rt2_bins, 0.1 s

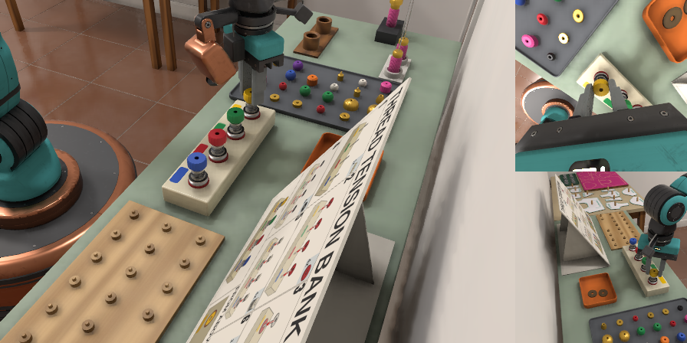R 596 271 82, 0 0 -100, 97 -23 0, 28. Camera 1079 -226 536, -50 54 -68, 72 70 2

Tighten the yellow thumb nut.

0 128 128 128 128 128 128 205
